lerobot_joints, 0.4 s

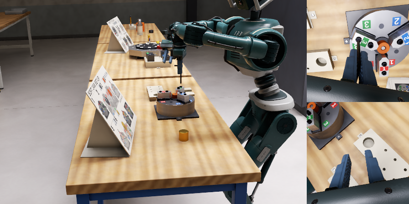R joints 103 91 -101 119 -66 60 -37, 402 -302 199, 31 55 -77, 86 -50 -1, 26. L joints 104 1 -94 92 104 -85 -109, 367 -88 192, 0 0 -100, 33 94 0, 6. Torso joints 372. Base. Camera 671 1836 692, -8 -94 -32, -100 9 -2
{"right_j1.pos": 103.3, "right_j2.pos": 91.4, "right_j3.pos": -100.6, "right_j4.pos": 119.3, "right_j5.pos": -65.9, "right_j6.pos": 60.1, "right_j7.pos": -37.3, "right_grip.pos": 24, "left_j1.pos": 103.8, "left_j2.pos": 0.5, "left_j3.pos": -94.4, "left_j4.pos": 92.4, "left_j5.pos": 103.8, "left_j6.pos": -85.3, "left_j7.pos": -108.5, "left_grip.pos": 5, "t1.pos": 372.0, "forward.pos": 0.0, "left.pos": 0.0, "turn_left.pos": 0.0}

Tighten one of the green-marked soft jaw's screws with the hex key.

{"right_j1.pos": 103.2, "right_j2.pos": 91.4, "right_j3.pos": -100.7, "right_j4.pos": 119.3, "right_j5.pos": -65.9, "right_j6.pos": 59.9, "right_j7.pos": -37.4, "right_grip.pos": 24, "left_j1.pos": 108.5, "left_j2.pos": 0.8, "left_j3.pos": -97.6, "left_j4.pos": 92.6, "left_j5.pos": 108.7, "left_j6.pos": -82.4, "left_j7.pos": -55.8, "left_grip.pos": 0, "t1.pos": 373.3, "forward.pos": -0.1, "left.pos": 0.1, "turn_left.pos": 0.0}
